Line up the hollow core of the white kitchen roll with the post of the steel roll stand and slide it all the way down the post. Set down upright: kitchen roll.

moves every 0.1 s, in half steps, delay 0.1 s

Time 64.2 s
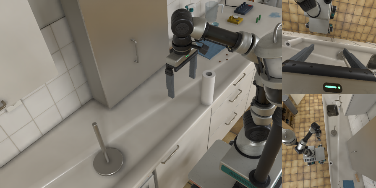C544 R520685443500600500432500427128e596657437

hold
R502506507503502500500
R504518520507508501500
R508536539514516499500
R514552560521524500500
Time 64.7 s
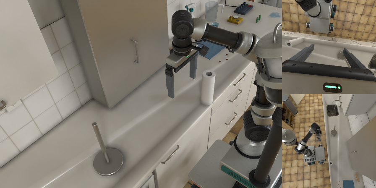C544 R520688446500600504429503430128e598657436

R515564574525528498500
R518570582530532499500
R520572584531532498500
R520574584531534498500
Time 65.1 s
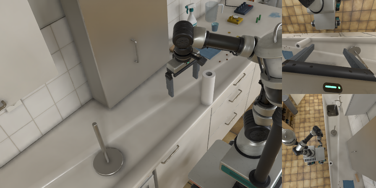C544 R523700459503598520417514445128e604657435

R520572584531532498500
R521572585533532499500
R523572584533532499500
R521572582533534499500
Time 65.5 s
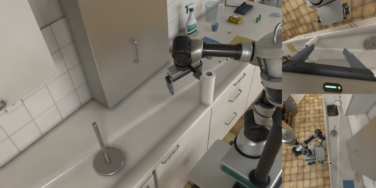C544 R527713474510592537409523467128e606657435

R521572582530534499500
R521570582530532499500
R522570581531532498500
R522570581531532498500
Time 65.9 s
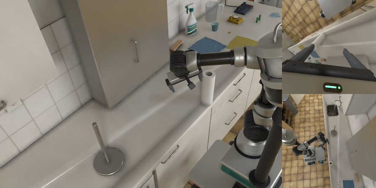C544 R531725489520584550404528491128e602657435

R522572581531532498500
R522570581531532501500
R524570579531532501500
R524570576531532498500
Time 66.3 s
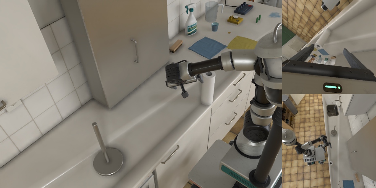C544 R535736501530575559405529513128e596657438

R525574575531534498500
R525576569531532498500
R526580565530532499500
R528582559530532499500
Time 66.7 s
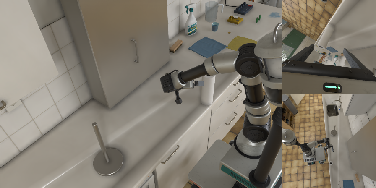C544 R540751516546561564412524540128e578661446

R529584555531532501500
R530586550533532499500
R530588545531532498500
R531590540531532498500
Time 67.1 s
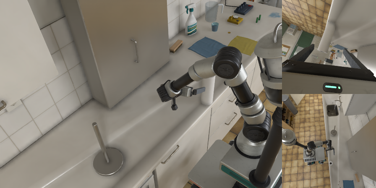C544 R545766525559549564422515561128e560670454

R531590535530532499500
R532590528530530499500
R525578520524526500500
R521560513518520500500
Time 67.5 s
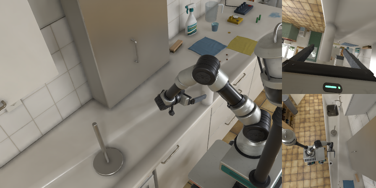C544 R550782530572537559435504576128e543684462

R512538508510512501500
hold
hold
hold
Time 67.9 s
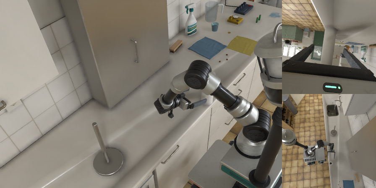C544 R552787531575534557440500580128e539689464

R503500500
R512504508
R525506520
R546512535
R564516548500500500489
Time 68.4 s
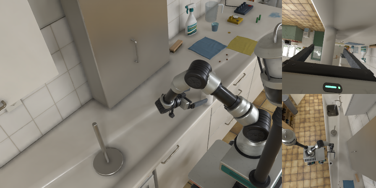C544 R554788533575535557440500580128e539689465

R575520557
R576520559500500500479
R567518551
R555514540502498501489
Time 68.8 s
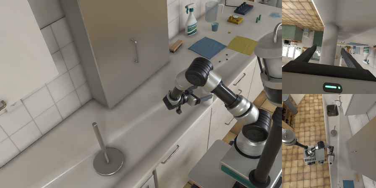C544 R565790542575534557440500580106e541689469

R539510531
R531508525
R519506514500500500500
hold
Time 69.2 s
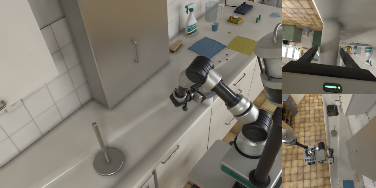C544 R574793548574534557439500579095e542690473

R502500501
R502498501500500500464
hold
R500500500
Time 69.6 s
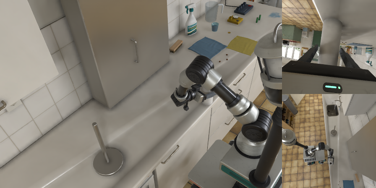C544 R575793549575534557439500579075e542690473

hold
hold
hold
hold
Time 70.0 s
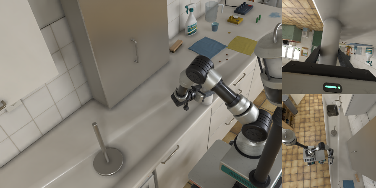C544 R575793549575534557439500579065e542690473

hold
R500484500500500500494
R500466500
R498438499500502500500
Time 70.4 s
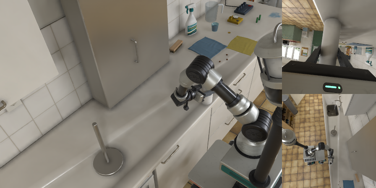C544 R575791549574534557439500579064e543689472

R496416499500500500500
R486396495500492500500
R475384489501480498500
R457382479501470498500
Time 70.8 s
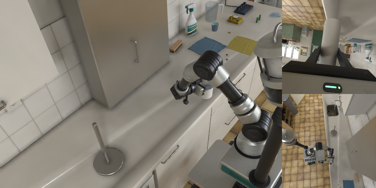C544 R573777548573535559437500578063e549681468

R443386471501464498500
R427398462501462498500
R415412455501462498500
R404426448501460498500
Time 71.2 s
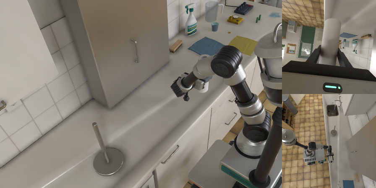C544 R561756542556534575420500560063e567666452

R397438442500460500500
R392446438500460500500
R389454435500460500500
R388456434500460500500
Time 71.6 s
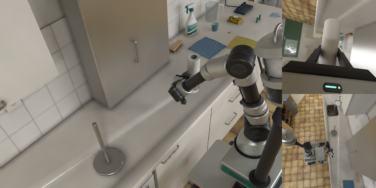C544 R542745531536534587408500538060e576661444

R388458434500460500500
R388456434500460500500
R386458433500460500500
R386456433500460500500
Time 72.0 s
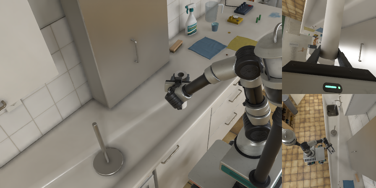C544 R522738520514534593401500515061e581660440

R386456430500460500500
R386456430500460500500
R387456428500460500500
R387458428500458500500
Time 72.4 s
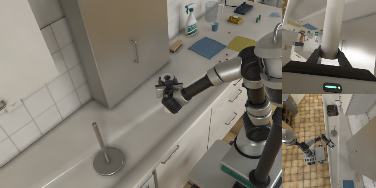C544 R502730507491535593400500491061e583659438

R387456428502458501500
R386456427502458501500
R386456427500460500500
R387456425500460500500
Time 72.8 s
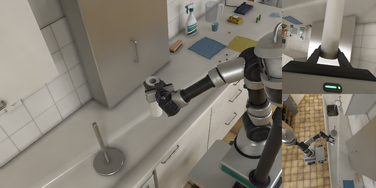C544 R482723494469534589406500467061e583659436

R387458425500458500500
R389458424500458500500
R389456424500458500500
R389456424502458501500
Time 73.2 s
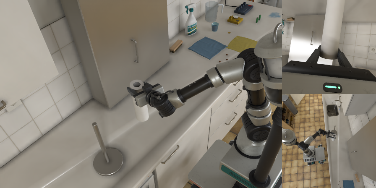C544 R465716483451535580415500447061e582659436

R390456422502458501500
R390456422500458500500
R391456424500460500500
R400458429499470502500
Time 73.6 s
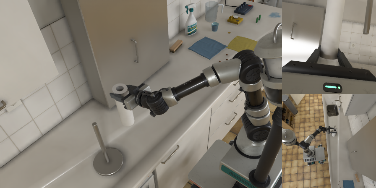C544 R443707468431535563433501426061e577661436

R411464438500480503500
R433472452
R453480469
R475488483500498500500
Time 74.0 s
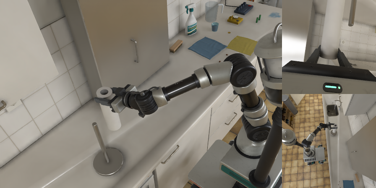C544 R430702459425534557439500421061e568664435

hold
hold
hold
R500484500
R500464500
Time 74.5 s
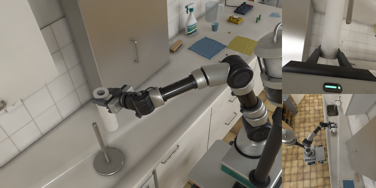C544 R428701458425535557440500420061e567664435

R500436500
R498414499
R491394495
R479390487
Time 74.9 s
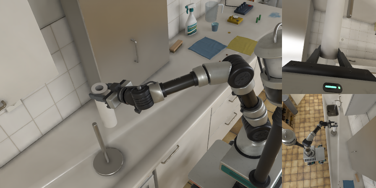C544 R428690457425535557440500420061e567664435

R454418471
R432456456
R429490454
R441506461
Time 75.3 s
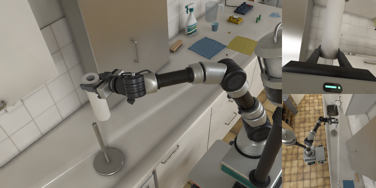C544 R422677453425535557440500420061e559668434

R461518474
R478528486
R488538492
R497542497
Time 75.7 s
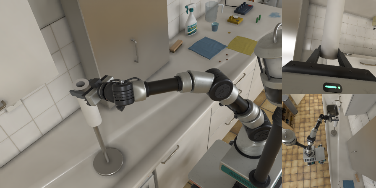C544 R413681448425535557440500420061e549674430

R500546500
R500552500
R500568500
R500586500
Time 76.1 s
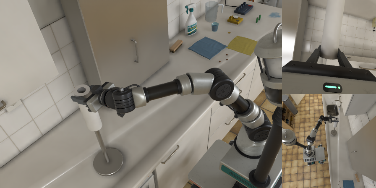C544 R413689448425534557440500420061e551673430

R500608500
R501622498
R501630498
R501634498e481514497
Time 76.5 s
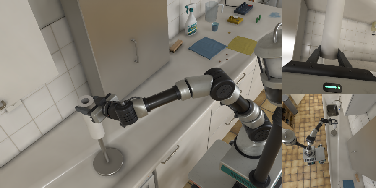C544 R413708448425534557440500420061e551674429

R502636501
R500636500
R500634500
R501632498
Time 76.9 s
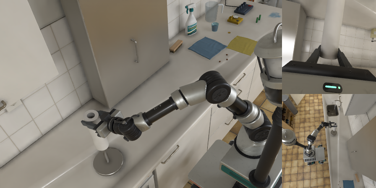C544 R413732448425534557440500420061e545678428

R500628500
R500618500
R500596500
R500574500
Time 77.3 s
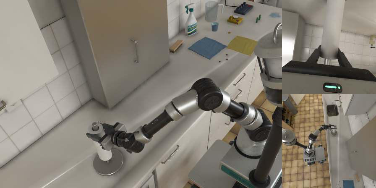C544 R413754448425534557440500420061e538684426

R503552500
R503540500
R500522500
R500510500
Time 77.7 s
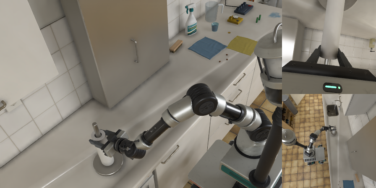C544 R413763448425534557440500420061e536687425

hold
hold
R500504500500500500522
hold
hold
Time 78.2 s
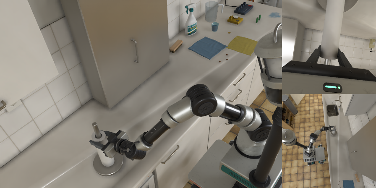C544 R413764447425534557440500420073e535688425

hold
R505496497500500500512
R516492488
R534486474
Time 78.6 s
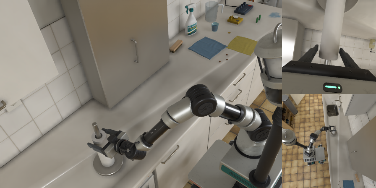C544 R413764447425534557440500420095e536687424

R552480458
R570474447500500500511
R584468438
R586468437500500500511
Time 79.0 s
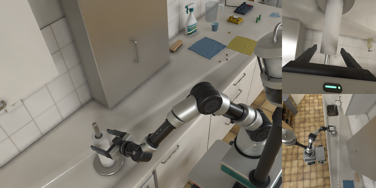C544 R421761441425534556440500420106e541682423

R581470441
R566476452500500500511
R548482463
R531488477
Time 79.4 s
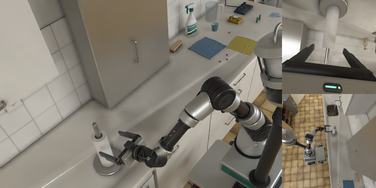C544 R436755430424534556441500420128e552674420

hold
hold
hold
hold
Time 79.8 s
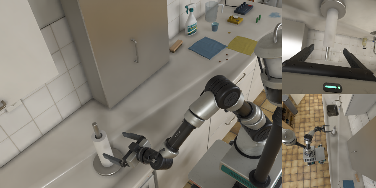C544 R439754428424534556440500420128e553673420

R500500500
hold
hold
hold
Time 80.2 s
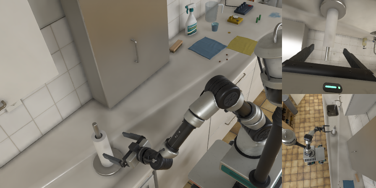C544 R439754428425534556440500420128e553674420

hold
hold
hold
hold
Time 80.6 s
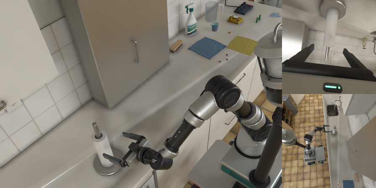C544 R439754428425534556440500420128e553674420

done
